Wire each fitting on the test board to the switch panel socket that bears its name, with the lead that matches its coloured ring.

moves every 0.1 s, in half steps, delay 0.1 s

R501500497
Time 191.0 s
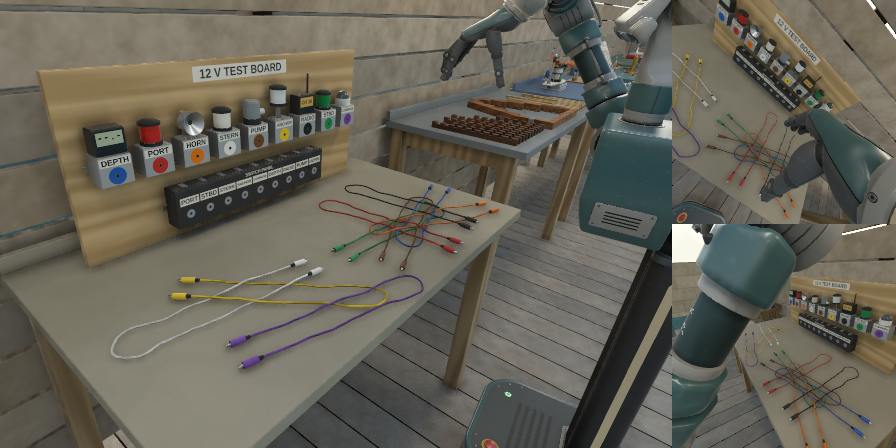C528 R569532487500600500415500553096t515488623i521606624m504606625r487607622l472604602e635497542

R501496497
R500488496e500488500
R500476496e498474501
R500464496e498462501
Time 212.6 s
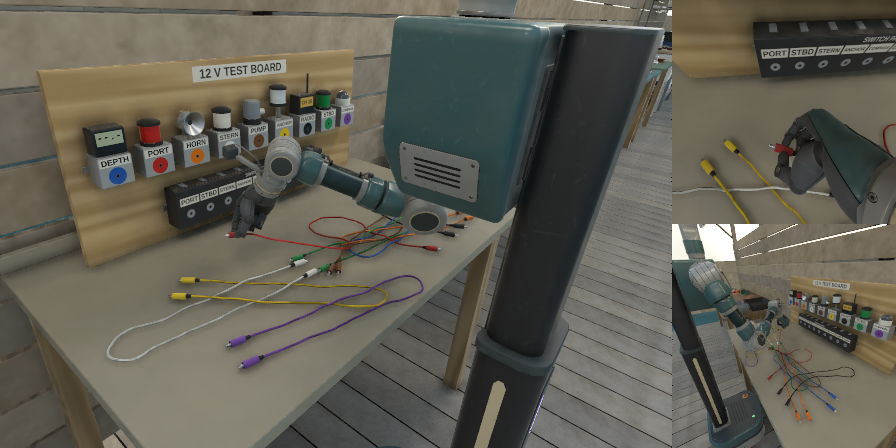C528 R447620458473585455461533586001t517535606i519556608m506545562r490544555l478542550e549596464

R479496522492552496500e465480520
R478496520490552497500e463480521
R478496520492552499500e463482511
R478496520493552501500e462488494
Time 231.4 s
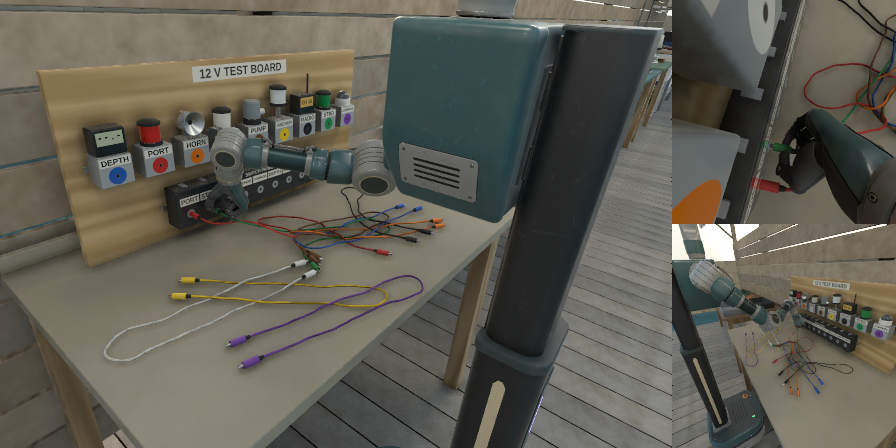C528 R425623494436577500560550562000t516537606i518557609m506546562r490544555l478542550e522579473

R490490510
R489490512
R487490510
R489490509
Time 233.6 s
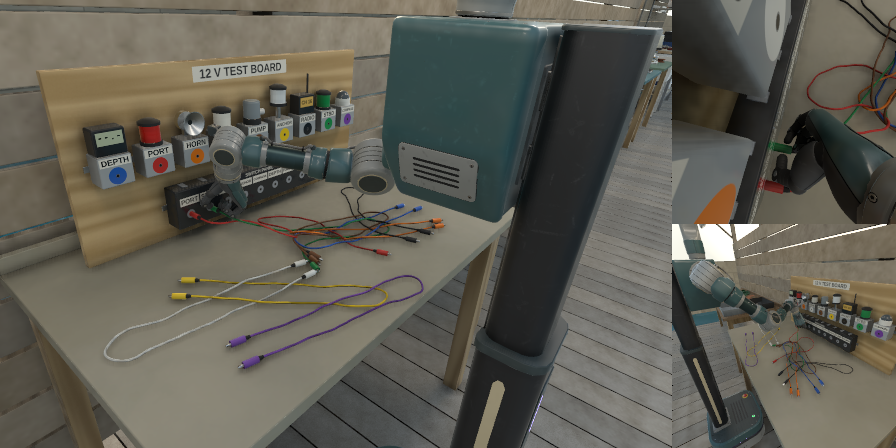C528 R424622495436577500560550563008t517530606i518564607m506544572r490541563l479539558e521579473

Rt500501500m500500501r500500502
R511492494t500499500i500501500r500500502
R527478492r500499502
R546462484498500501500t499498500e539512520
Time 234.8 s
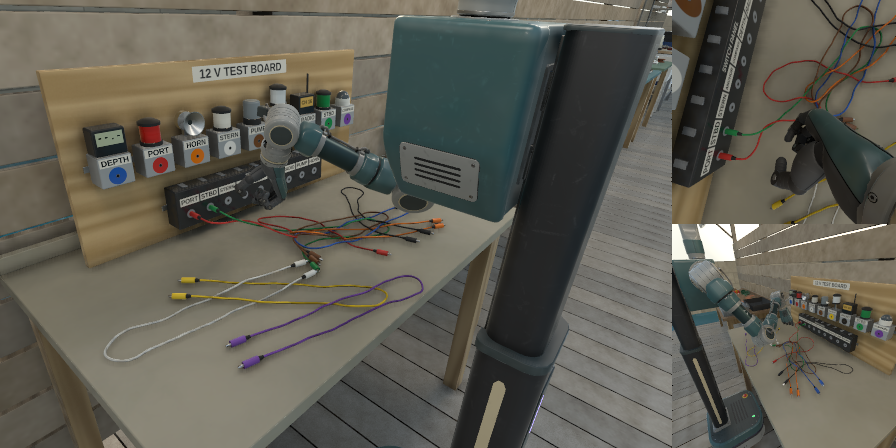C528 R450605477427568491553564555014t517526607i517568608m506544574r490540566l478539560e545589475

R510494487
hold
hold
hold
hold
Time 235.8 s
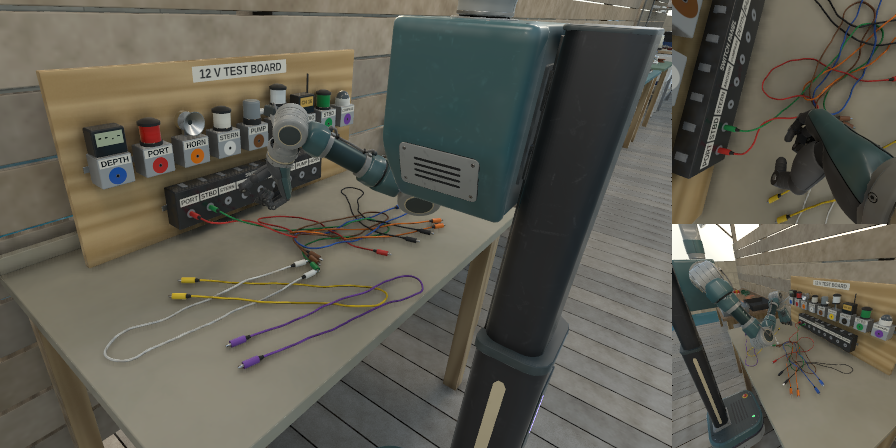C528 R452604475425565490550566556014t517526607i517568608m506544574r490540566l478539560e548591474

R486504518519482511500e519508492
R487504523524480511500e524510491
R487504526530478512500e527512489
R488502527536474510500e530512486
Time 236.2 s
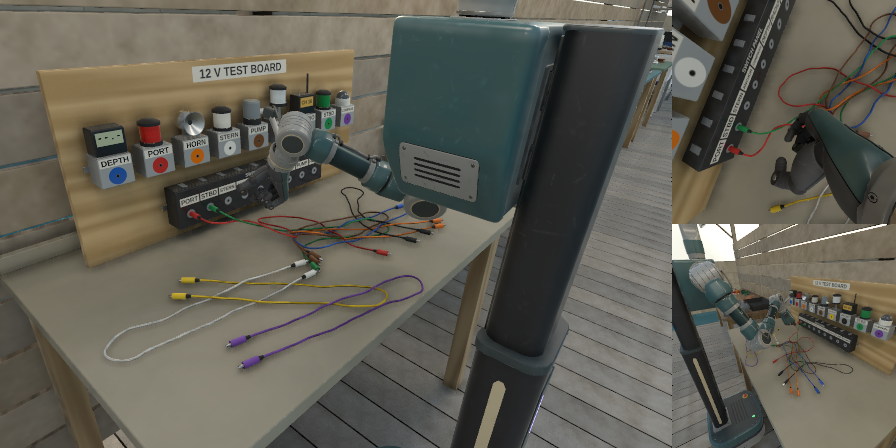C528 R448605480422561488536561571014t517526607i517568608m506544574r490540566l478539560e552593473

R491502527541470510500e534512485
R495500529547468508500e539512485
R498500530555466505500e540512483
R501498527564464503500e543512481
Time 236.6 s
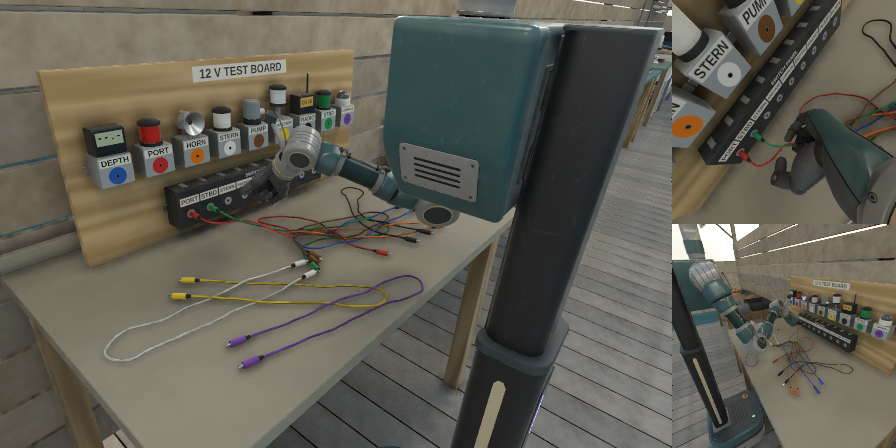C528 R446605486420559488515539591014t517526607i517568608m506544574r490540566l478539560e559595470

R505500522570462498500e545512480
R506498513575458494500e545510480
R499494498577456495500e539506485
R481488476577452498500e526502494
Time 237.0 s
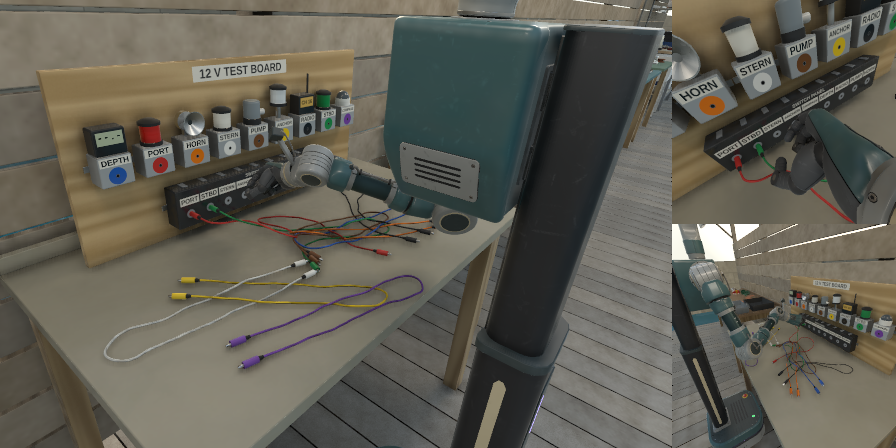C528 R446605492423563495486491599014t517526607i517568608m506544574r490540566l478539560e568597466

R453478448572444504500e503496508
R429468416564436510500e479490525
R413460388554430516500e457480539
R414458369547426521500e441472552
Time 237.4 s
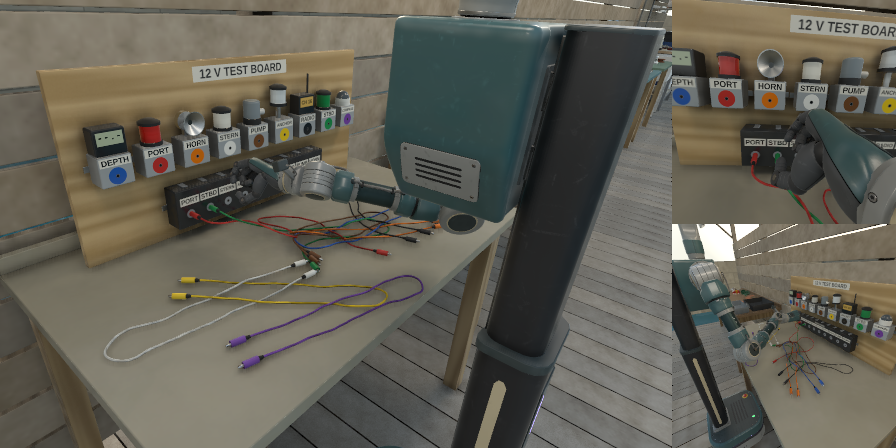C528 R438601482422563497453444568014t517526607i517568608m506544574r490540566l478539560e569597468

R426460362543422522500e434464558
R449470365542422520500
R475480375542424520500
R496496388542424518500
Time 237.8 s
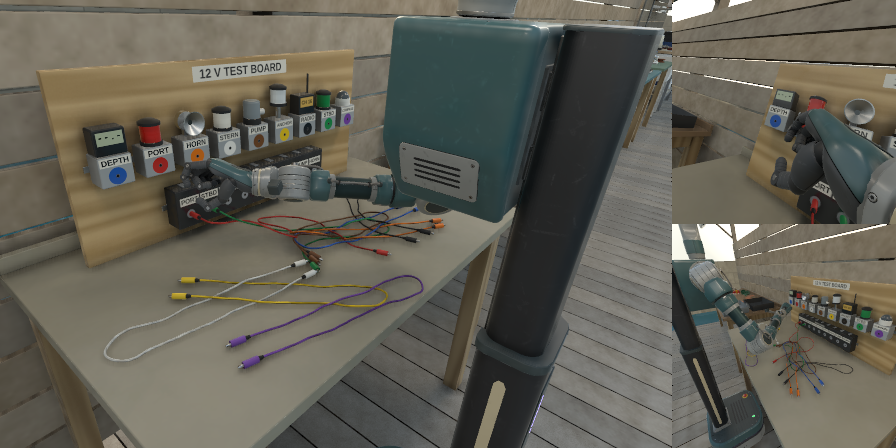C528 R423594453421555473440421514014t517526607i517568608m506544574r490540566l479539560e556590478

R514506408541426516500
R527516430540428515500e443434550
R541522452537432511500e447430549
R550524473535434508500e451428544
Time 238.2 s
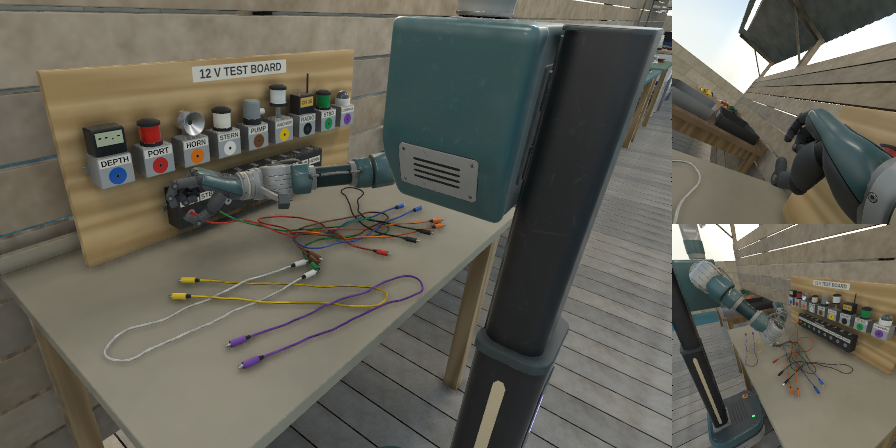C528 R426596433434558451458418460014t517526607i517568608m506544574r490540566l479539560e544579489

R559528481532434505500e451432534
R563530483533432500500e446434525
R569534481534430491500e442438513
R576538483538430483500
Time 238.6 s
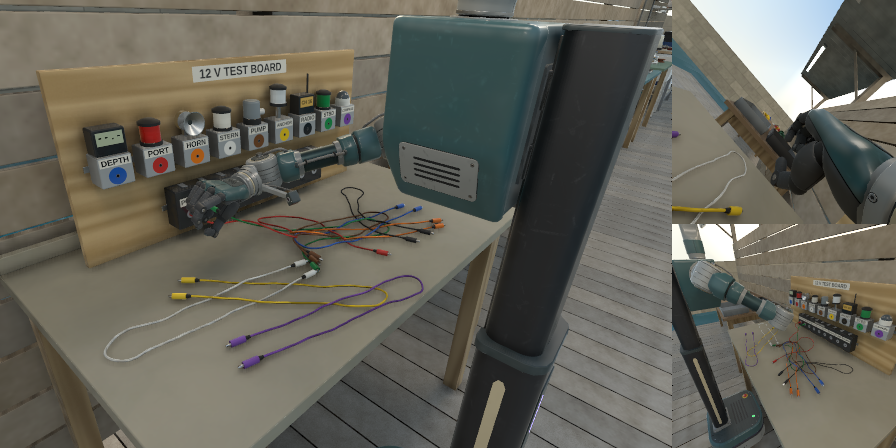C528 R437602429453566441485429431014t517526607i517568608m506544574r490540566l479539560e534565496

R579542491542430479500
R576542506546434474500e435450485
R568538525550440470500e438454480
R561530541553448471500e444454481
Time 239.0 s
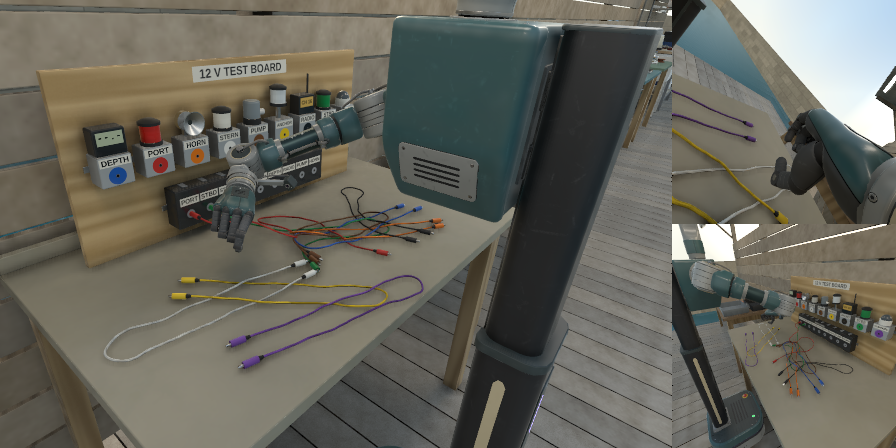C528 R457613429495587451522454414014t517526607i517568608m506544574r490540566l479539560e522554495

R551518554552454472500e448454480
R538506561549462474500e457458481
R528498562547470478500e464460483
R522492557543476481500e465468482
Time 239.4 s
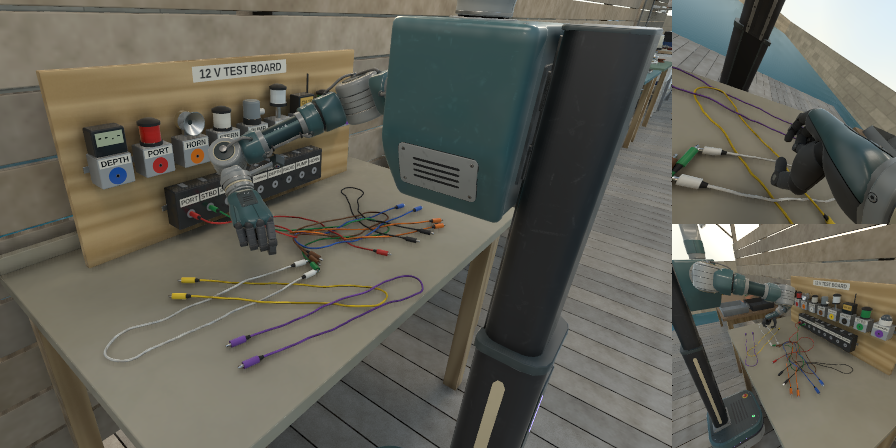C528 R468618440521596484544476413014t517526607i517568608m506544574r490540566l479539560e512545492

R515488552538480483500e474474483
R510488541530484486500
R506488531524488491500
R505490519516492495500
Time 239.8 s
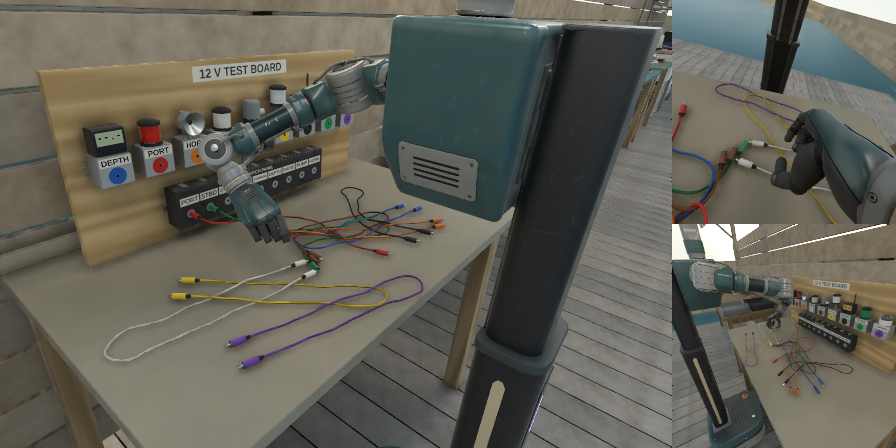C528 R473615455534592519558496418014t517526607i517568608m506544574r490540566l479539560e507539489

R502494509
hold
hold
hold
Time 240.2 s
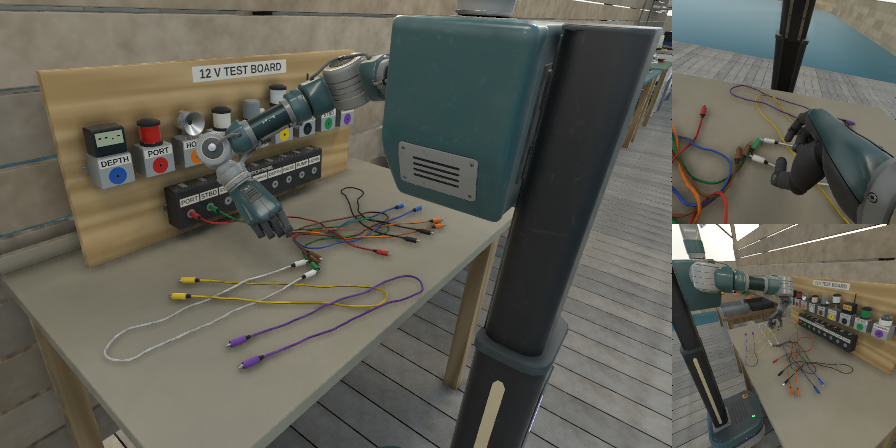C528 R473614459535590527560500420014t517526607i517568608m506544574r490540566l479539560e506537488

R502518496502500499500
R502536496
R502552496
R500558497
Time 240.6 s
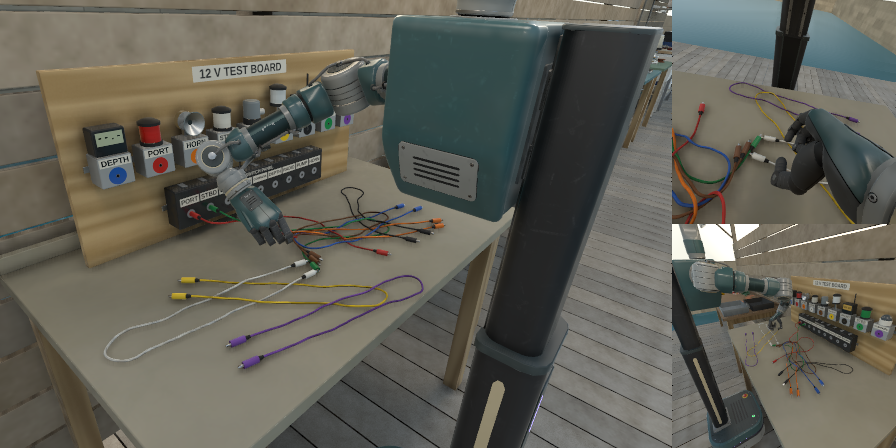C528 R473619458536589527560500420014t517526607i517568608m506544574r490540566l479539560e505539487

R500552497
R500536497500502500500
R500518497
hold
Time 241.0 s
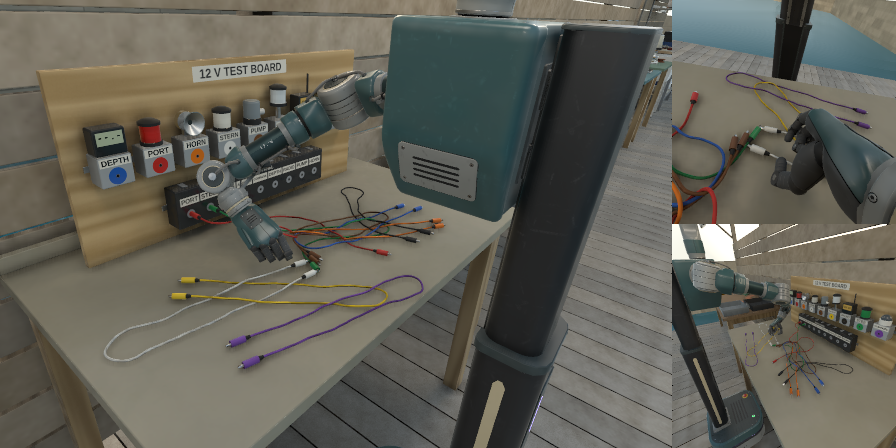C528 R473628458536589527560500420014t517526607i517568608m506544574r490540566l479539560e504546483

hold
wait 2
R511504504
R522510511
R529516518
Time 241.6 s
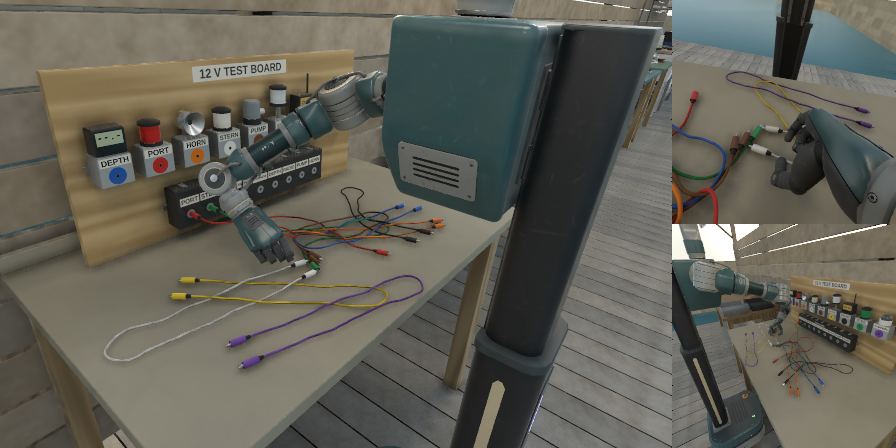C528 R474629459536589527560500420014t517526607i517568608m506544574r490540566l479539560e505546483

R531518519
R529524518
R524530511501500502500
R514530504
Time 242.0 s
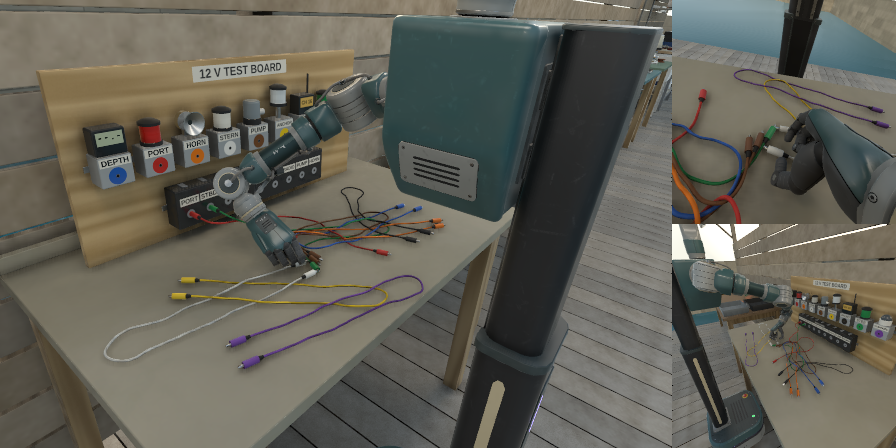C528 R480634463536589527560500420014t517526607i517568608m506544574r490540566l479539560e509548487

R506526501
R502520499
R500516497
hold
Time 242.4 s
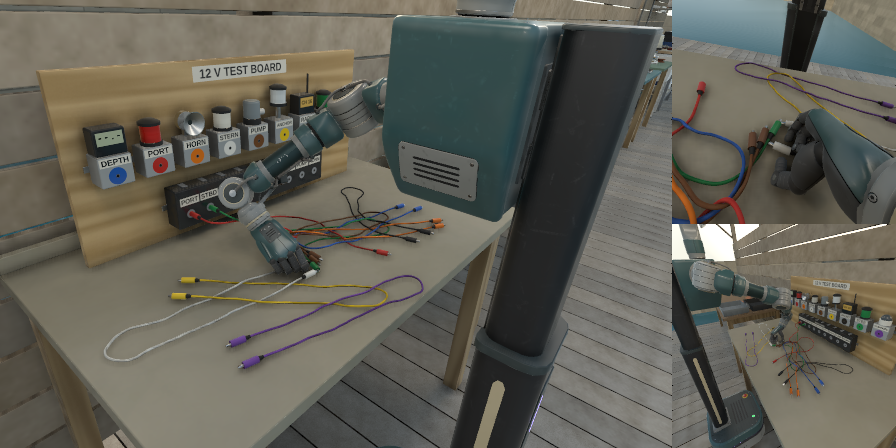C528 R482640464536589527560500420014t517526607i517568608m506544574r490540566l479539560e510551486

R500502497
Rt500503500i500497500
Rt500505500i500495500
hold
Ri501495500
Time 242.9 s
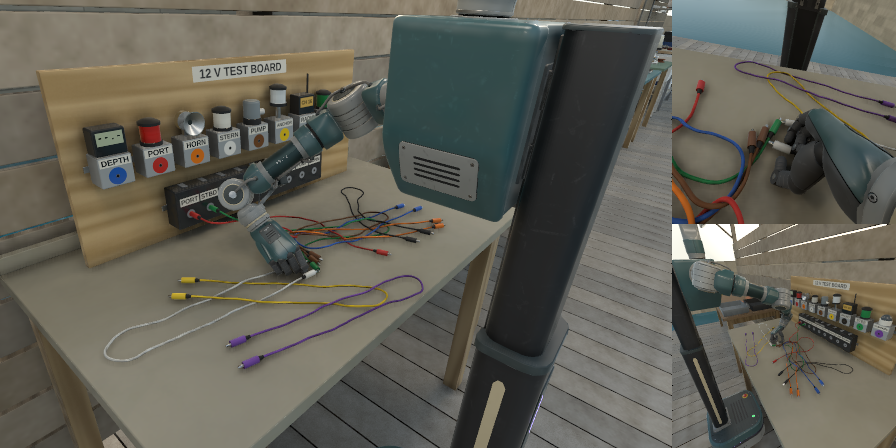C528 R482640464535589527560501420011t518528606i518565608m506544574r490540566l479539560e509551486

Rt500502500i501495500
hold
Rt499503500i500495500
Rt499503500i500496500
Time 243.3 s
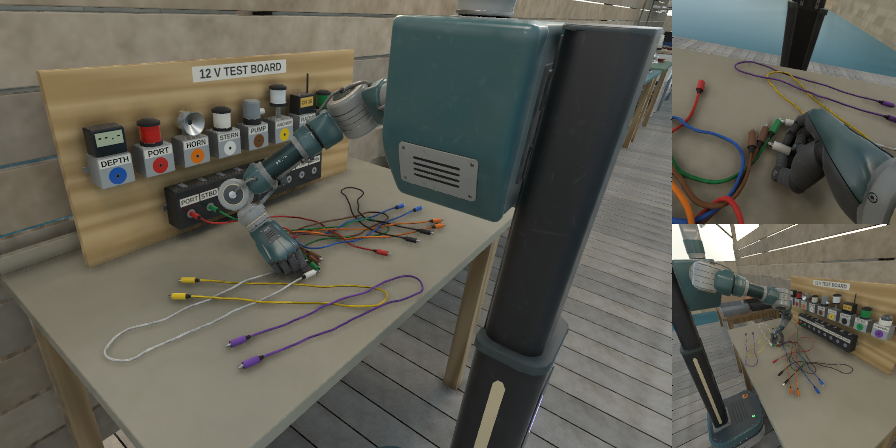C528 R482640464535589527560501420005t518531606i519559607m506544574r490540566l479539560e509551486

Rt499504500i500496500
Rt500502499i501498499m500500499r500500499l500500499
Rt500506496i501494496m500500497r500500497l501500497
Rt501509495i502491494
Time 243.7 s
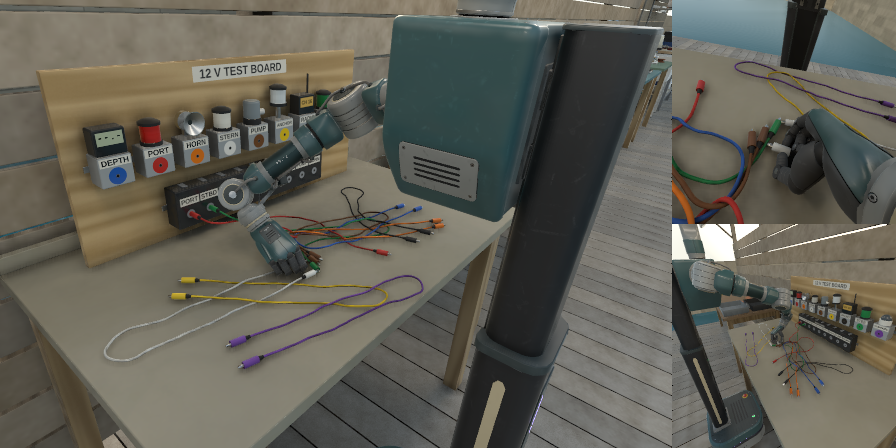C528 R482640464535589527560501420002t518533606i519557608m506544574r490540566l478539559e509551486

Rm500500497r500500497l501501497
Rt501508497i502491496m500500497r500500497
Rt500504498i500494498m500500497r500500497l500500498
Rt500503499i500495499m500500497r500500497l500500498
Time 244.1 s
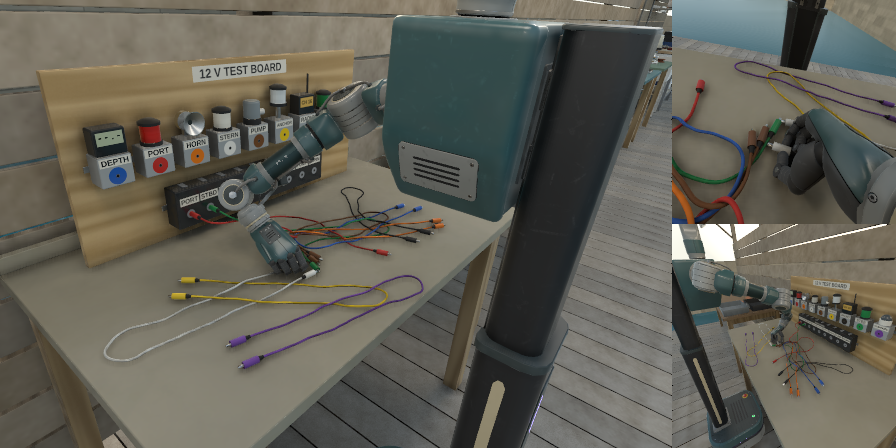C528 R482640464536589527560500420001t518534605i519557607m507544571r490540563l479540556e509551486

Rt500504498i500494497m500500497r500500497l500500498
Rt500506498i501493497m500500497l500501498
Rt501507497i502492496m500500497r500501498l500501498
Rt501508496i502491495m500500497r500501498l500501498
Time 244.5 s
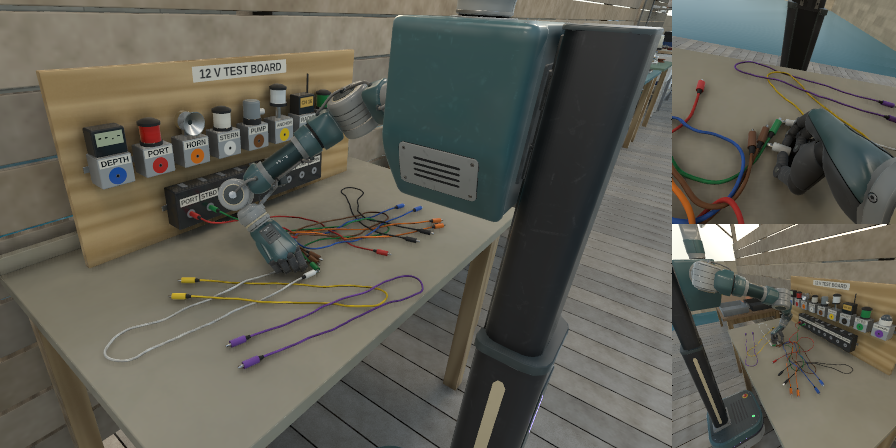C528 R482640464536589527560500420001t518534606i519557607m507544566r490540559l479540553e509551486

Rt501509496i502490495m500501498
Rt501511495i502489494r499501499
R496498495t502520488i503481487m500500501r499502500l500500501
R490496490t504529478i503473476m500500501
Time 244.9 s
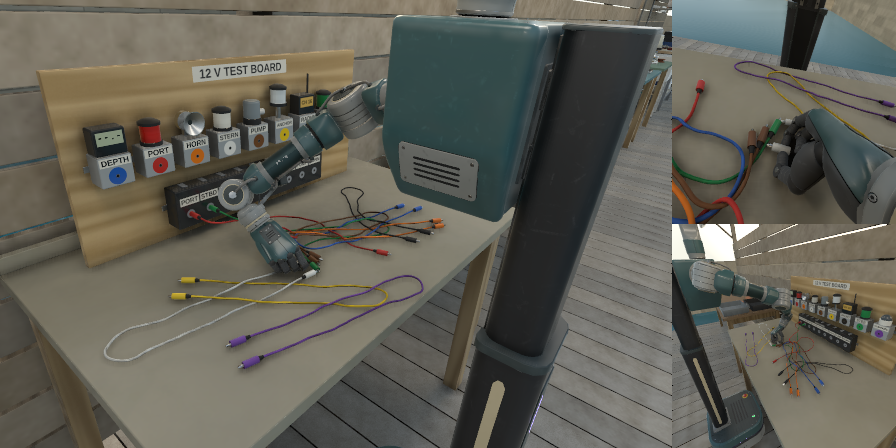C528 R482640464536589527560500420001t518534606i522556608m507545563r490541557l478541551e509551486

R481494482i500475478r500501500l501500500
R473494476t507527481i504476481m500501498r500501498l500501499
R469492474t506523485i504478484l500501498
R471486477t506519489i504481488m500501497r500501498
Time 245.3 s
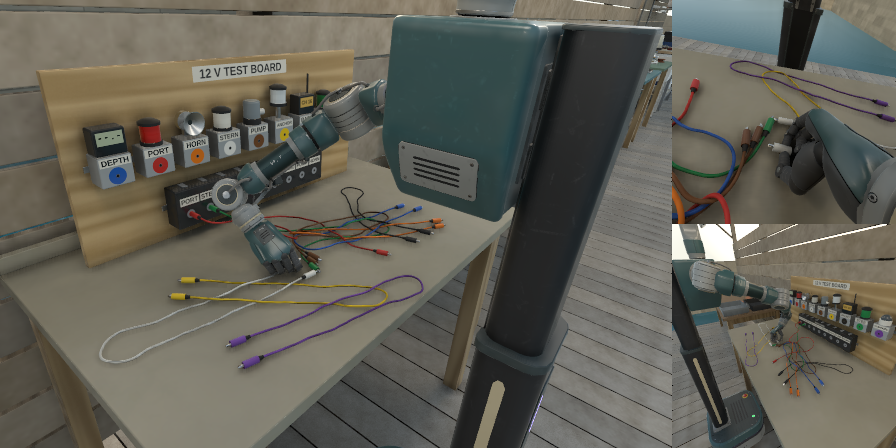C528 R478639461535589527560501420000t516536606i519556607m507545564r490543557l478542552e507552483

R483466485500498500500t504515491i503485490r500501498
R493448495501490502500i503485491r500501499
R497444505505474506500
R495450509510458510500m500500501r500500501
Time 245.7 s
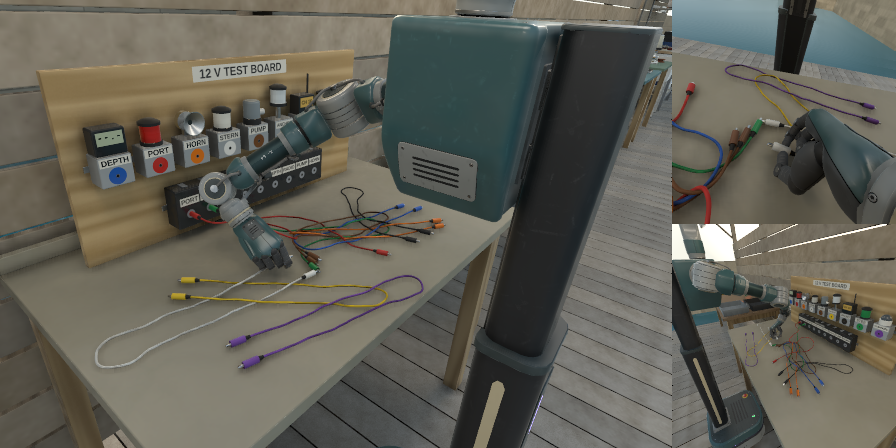C528 R474633459534589528562501422001t518535606i519556608m507546561r490544555l478542550e504548481

R491460517512450511500
R486468524509448511500
R482478529507446512500
R480484533507446512500
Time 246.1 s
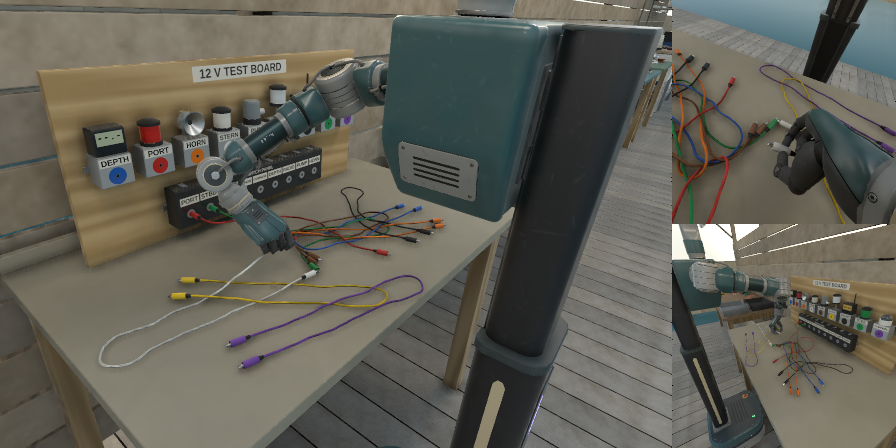C528 R471624463515589542584511447001t518535606i519555608m507546562r490544555l478542550e502539483

R480488536506448513500
R480490539504450515500e509478518
R480490539502448516500e522488528
R480490539502448516500e528490532
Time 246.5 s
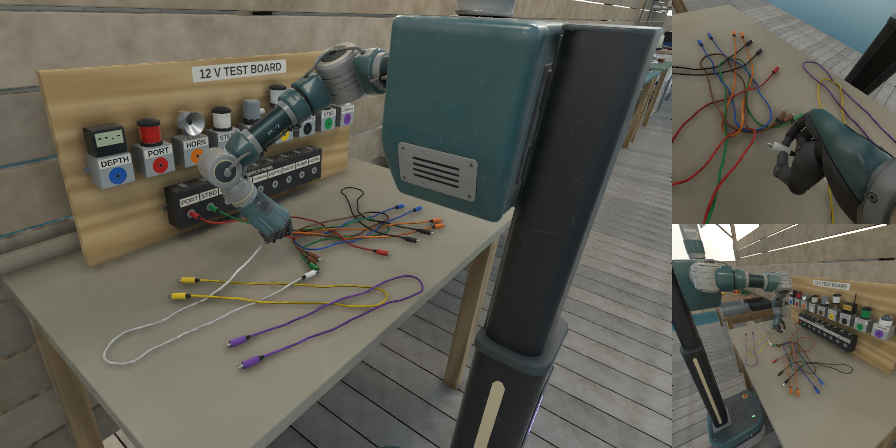C528 R465622471489588546596521483001t518535606i519555608m507546562r490544555l478542550e502532486

R480490539500448516500e533492535
R478492540498448514500e537492537
R477492541497448515500
R477492541497448515500
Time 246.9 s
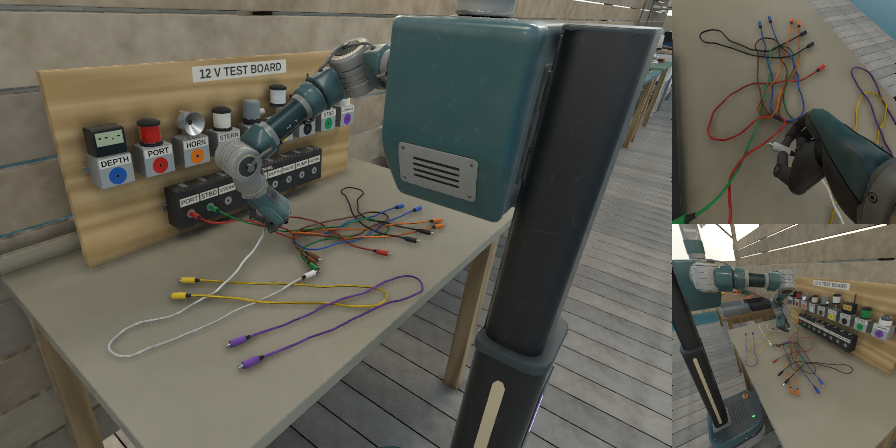C528 R460620478466586538594530515001t518535606i519555608m507546562r490544555l478542550e509530493

R477494541496448514500
R474496541493448513500
R474500541492448512500
R470502542492450512500t503517490i504484489m500499501l501500501
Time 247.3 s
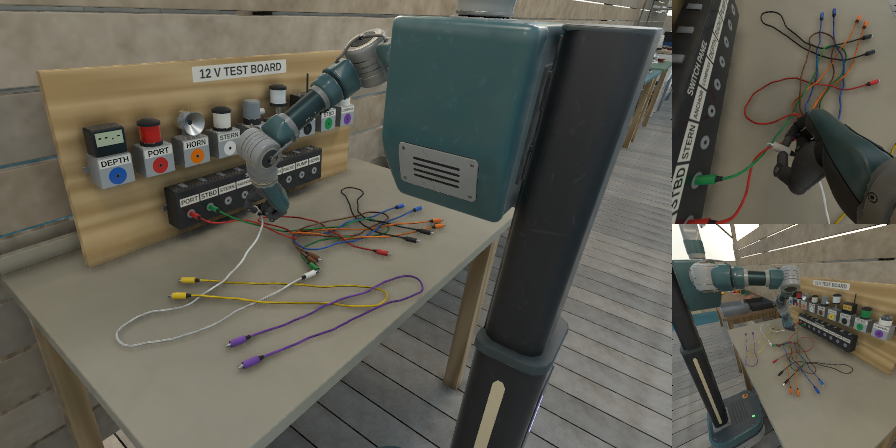C528 R453619488445582514575542551001t518535606i519555608m507546562r490544555l478542550e518526501

R459506545495460509500t503520488i504481487
R450512547495474507500t504523485i505479484
R453516540497486502500t504526483i506477481
R464514529t505528480i507475478
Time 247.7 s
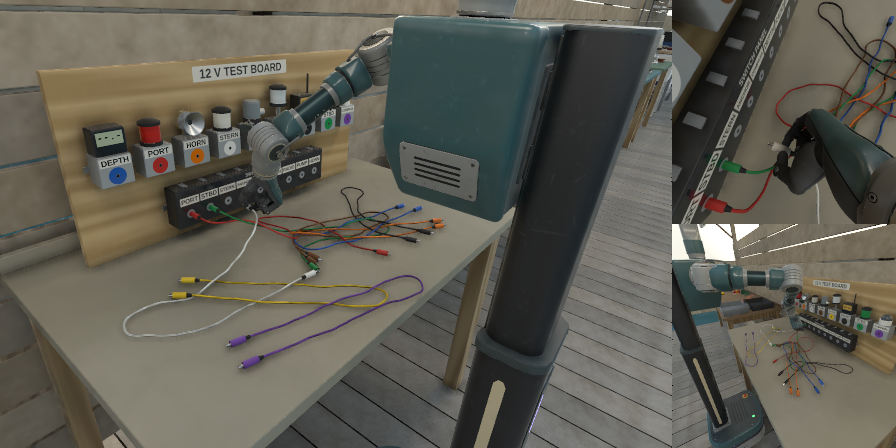C528 R445621497439579493555549567000t518535606i519555608m507545563r490544556l478542551e524526505

R480508513t505530477i507473475
Rt504527481i506475479m500501499e491500495
Rt503523485i506477483m500501498r500501498l499500499
Rt502519489i504480486m500501498l499500498
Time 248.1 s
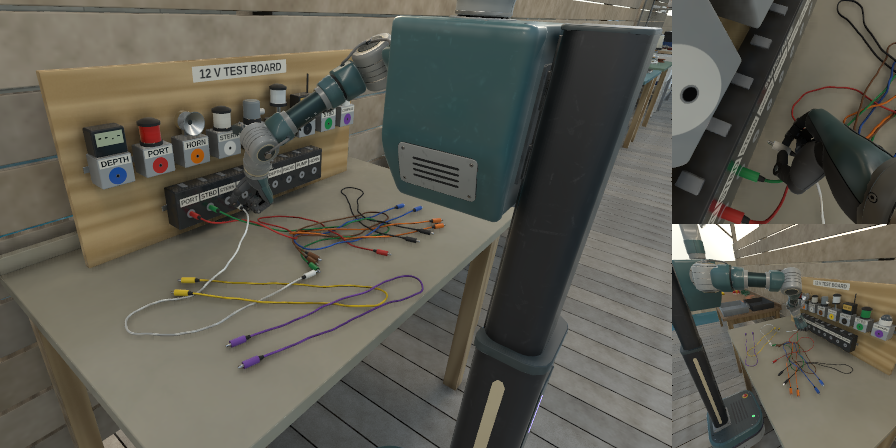C528 R439623501439578491553550568000t519536606i519556608m507545563r490544556l478542551e521528503

Rt502515492i504484490
R502500499l501500500
R498504501501500502500m500499501r500500501l501500501
R494508505
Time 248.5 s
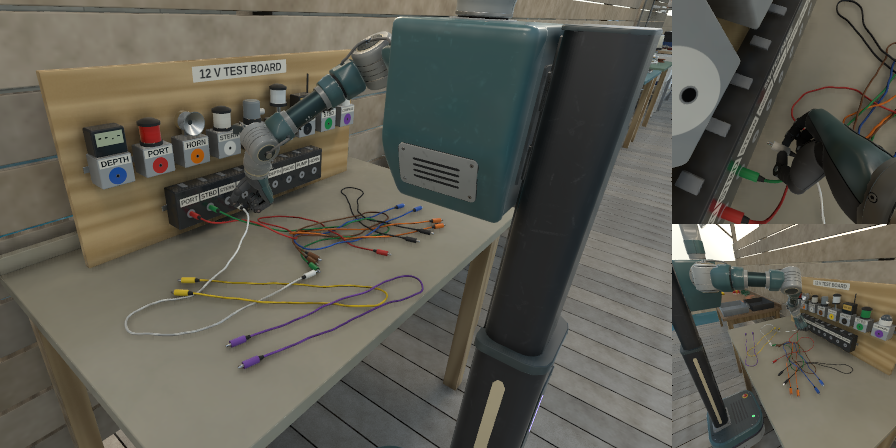C528 R439623501439578491553550568001t519535607i519556608m507546561r490544554l477542549e521527503

R489510506502498503500
R487508510
R489504509502498503500
R491500507
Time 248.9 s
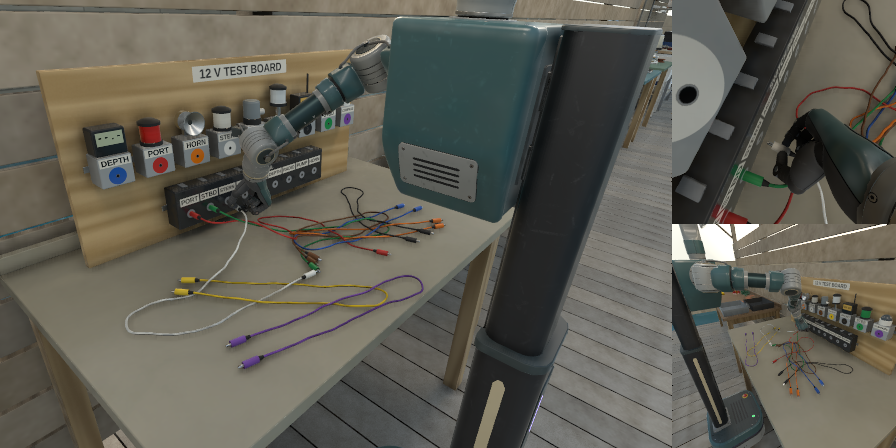C528 R437625503437577491552550569001t519535607i519556608m507545562r490544555l478542550e520529502

R492498503
R494498502
R496498501
R497498502
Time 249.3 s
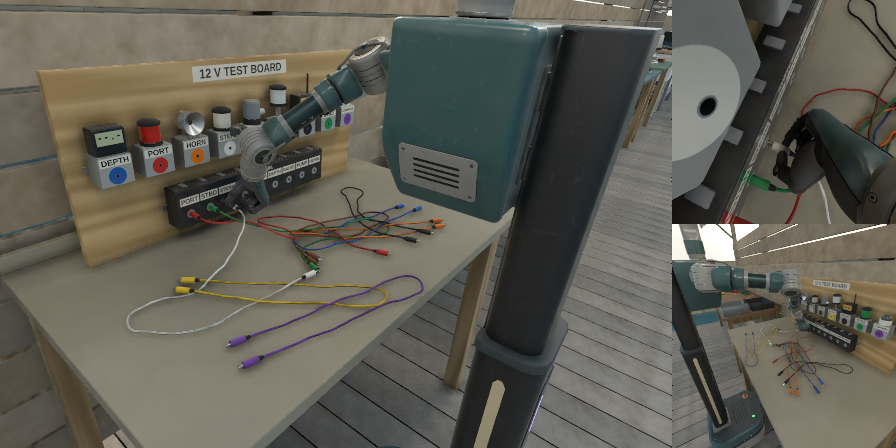C528 R436625504437577491551550570001t519535607i519556608m507545562r490544555l478542550e520530502

R497494502502504503500
R498492504504506505500t502517490i504483488m500500501r499499500l501500501
R498490504505508506500t503520488i505481485
R499492506504508505500t503523486i505479483
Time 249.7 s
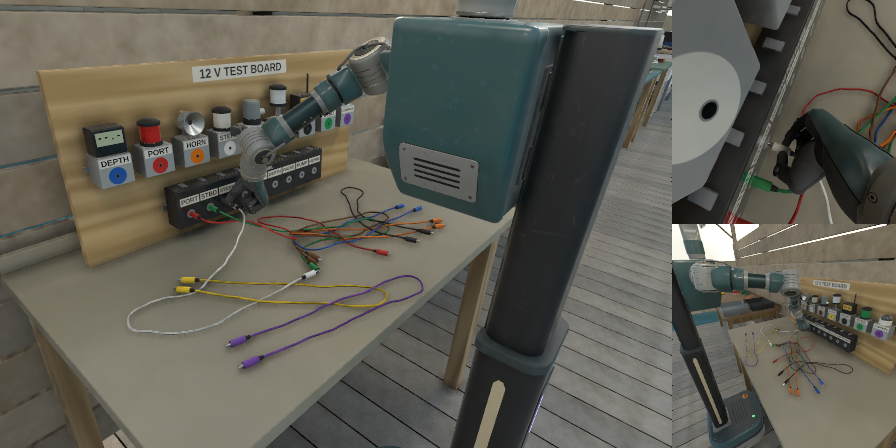C528 R435624505435576493552550569000t518535606i519556608m507545562r490544555l478542550e520530502

R498494504502504503500t504525483i506476480
R500494503t505528480i507474477
Rt506530477i508472474
hold
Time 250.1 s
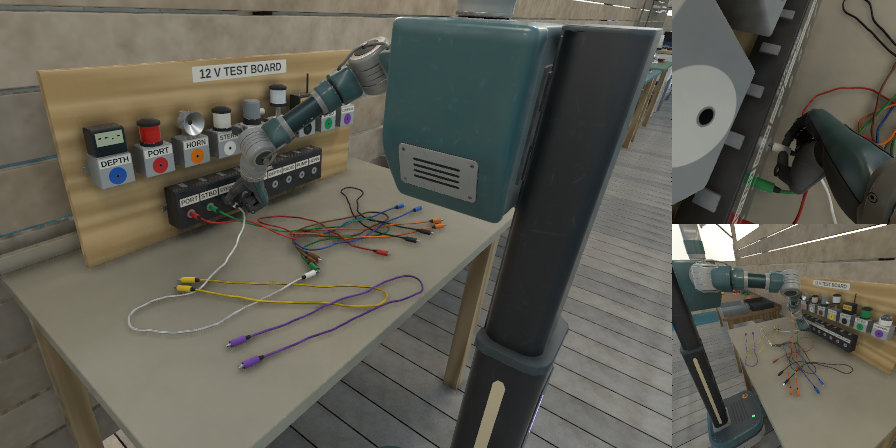C528 R435624505433575496553550569000t517535606i519556608m507545562r489543556l478542551e520530502

hold
R495494504
R492492506500502500500
R492490509
R489490512
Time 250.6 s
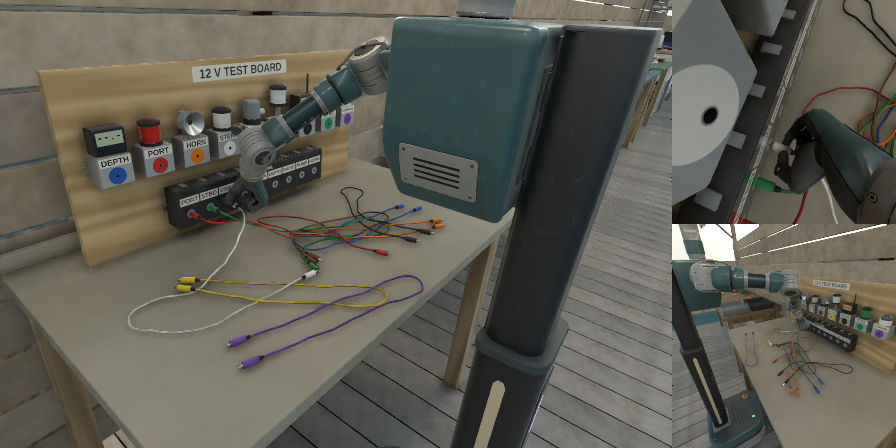C528 R435624505434575496553550569000t517536606i518557608m507545563r489543556l478542551e519530501

R487488513501502502500
R486488514
R484488515
R482488516
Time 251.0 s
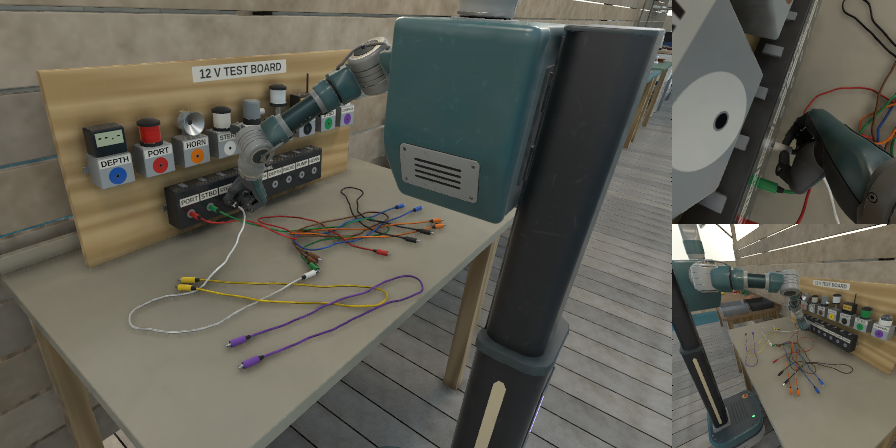C528 R434623506434575497554550568000t516537606i518557608m507545563r489543556l478542551e519530501

hold
hold
hold
hold
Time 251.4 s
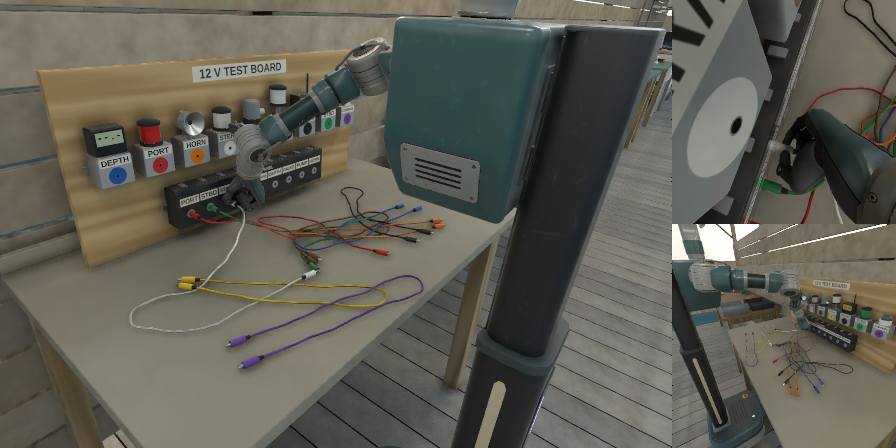C528 R433623507434575497554550568000t515537605i518558608m507545563r489543556l478542551e518531501

R495492507
R500494503
R502496499
R505496496
R505496496
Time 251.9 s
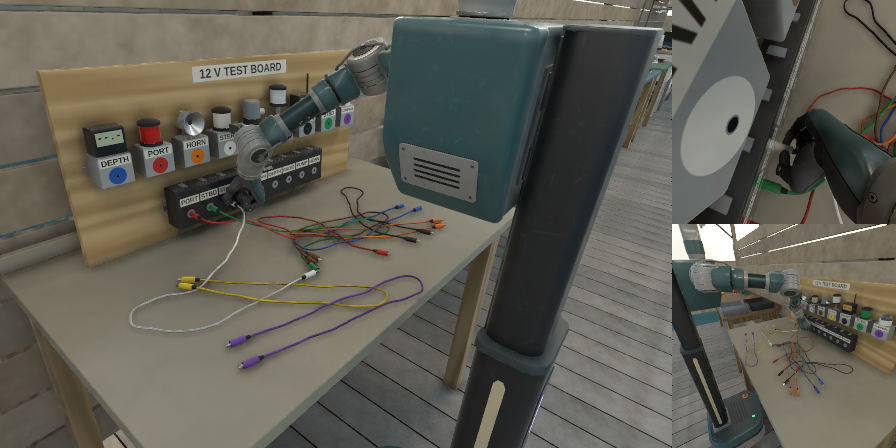C528 R433623507434575497554550568000t516537606i518558608m507545563r489543556l478542551e518530501

Rt506528477i508471475
Rt505527479i507472477
Rt505527478i507471476
Rt504522484i506476483
Rt502508495i502490495
Rt500499500i500501500
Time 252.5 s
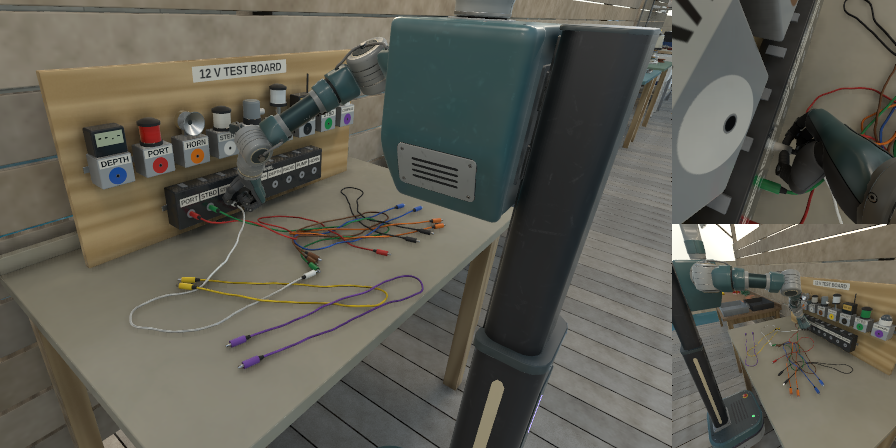C528 R433623507434575497554550568000t516537606i518558608m507545563r489543556l478542551e519530501

Rt500499500
Rt500499499i500502499
Rt500498499i500502499
Rt500495501i499505499m500499502r500499501l500499501
Rt501494501i499506500m500499506r500499502l500500503
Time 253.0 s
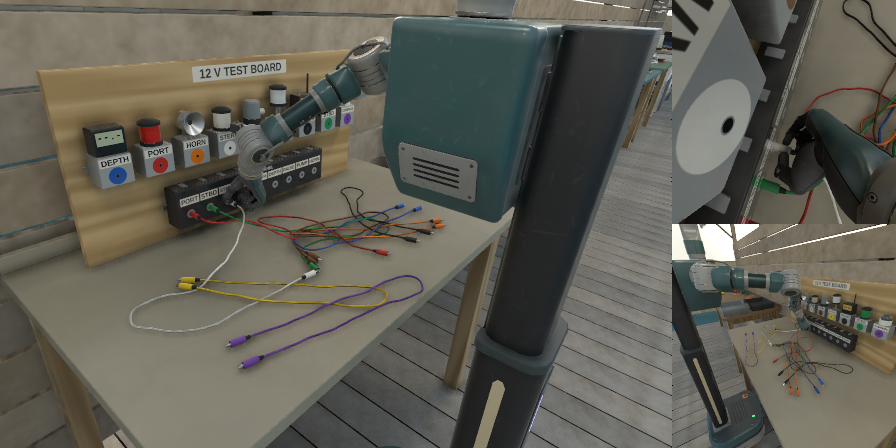C528 R434623507433574497554550568003t516534606i518560608m507545563r489543556l478542551e519530501

R500500497i500504500m500498507r500498506l500499504
Ri500501500m500499507r500499504l501498506
R505496496t500498500i500502500m500500505r500499506
R521482494t500498500m500501504r500499505l500500502
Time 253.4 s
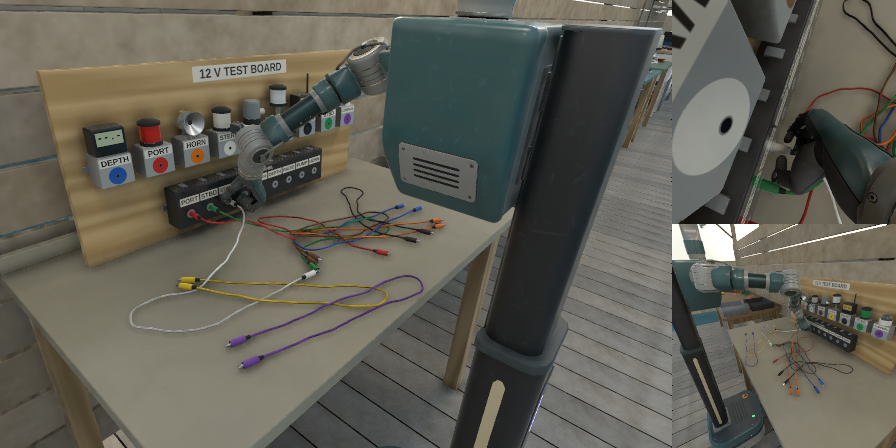C528 R434623507433574497554550568011t517528607i518566608m507543570r490541561l478541555e519530501

R540466489l500500502
R560452470502502499500
R573446450503508498500e536454523
R577450433503522495500l501499501e516458510
